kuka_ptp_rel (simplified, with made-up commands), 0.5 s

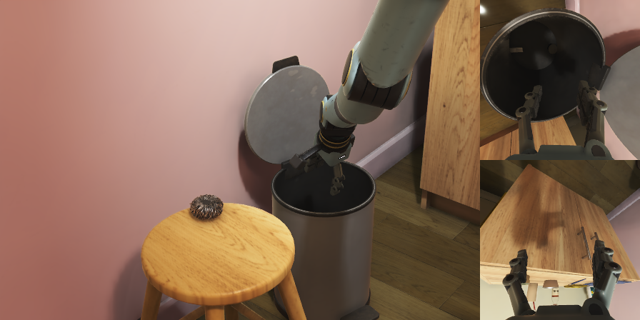R joints 28 -4 120 -4 -108 -2, 548 -226 746, 50 0 -87, 0 100 0, 104. L joints 28 16 37 12 -34 -56, 527 444 343, 38 16 -91, 64 66 38, 64. Torso joints 249. Camera -890 306 1234, 84 19 -51, 20 -98 -4

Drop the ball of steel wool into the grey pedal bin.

R: PTP_REL {A1 -0.02, A2 0.00, A3 0.05, A4 -0.01, A5 -0.02, A6 0.00}
L: PTP_REL {A1 -11.26, A2 6.23, A3 31.10, A4 4.01, A5 -25.10, A6 5.06}
L: GRIP(82.9)
